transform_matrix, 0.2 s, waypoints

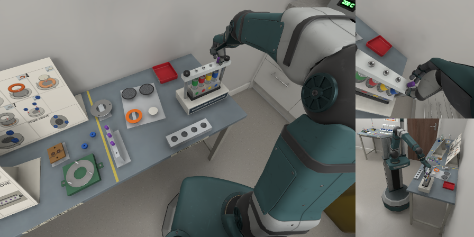R 606 164 1013, 10 -12 -99, 89 46 4, 25, tips 15 27 125, 24 67 125, 6 66 125. Base. Camera 7 190 1462, 51 13 -85, 25 -97 0
matrix: -0.446 0.889 0.104 0.606 0.881 0.457 -0.122 0.164 -0.156 0.037 -0.987 1.013; gripper: 0.025; thumb: 0.015 0.027 0.125; index: 0.024 0.067 0.125; middle: 0.006 0.066 0.125
base: 0.000 0.000 0.000

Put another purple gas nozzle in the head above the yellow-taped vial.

matrix: -0.445 0.889 0.105 0.606 0.881 0.456 -0.123 0.164 -0.157 0.037 -0.987 1.014; gripper: 0.027; thumb: 0.015 0.026 0.125; index: 0.024 0.068 0.125; middle: 0.006 0.068 0.125
